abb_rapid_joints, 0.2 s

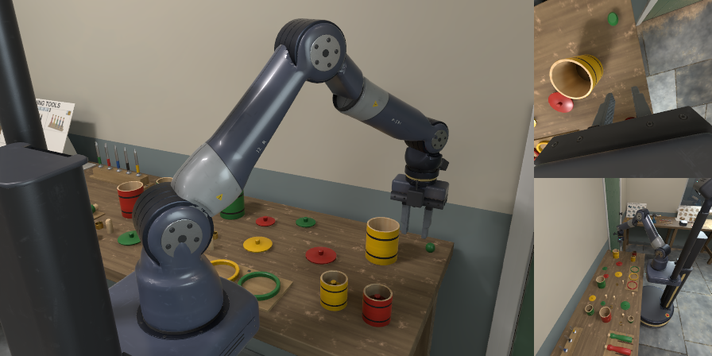R joints 34 51 69 0 61 -34, 509 -296 923, -1 1 -100, 0 -100 -1, 33. Torso joints 530. Base. Camera -416 -482 1432, 79 49 -38, 51 -86 -4
MoveAbsJ [33.5,50.7,69.0,0.3,60.9,-33.7], vmax, fine, tool0;
g_MoveTo 32.6;
Set_torso [530.2];
Set_base [0.0,0.0,0.0];

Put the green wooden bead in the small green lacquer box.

MoveAbsJ [31.4,57.3,56.3,0.5,66.7,-31.7], vmax, fine, tool0;
Set_base [0.1,-0.2,0.0];
